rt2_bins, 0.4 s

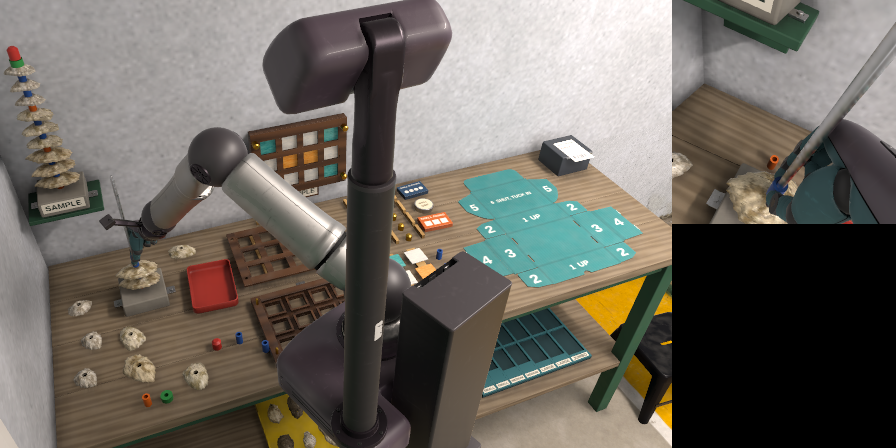R 708 178 141, 11 29 -95, 94 -35 0, 3, tips 16 34 124, 16 59 126, 7 45 62, -10 43 56, -22 42 50. Base. Camera -425 540 1152, 57 -52 -64, -67 -74 1

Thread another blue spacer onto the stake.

0 128 129 127 128 128 128 255 128 128 128 128 128 128 128 128 128 128 128 128 128 128 128 128 128 128
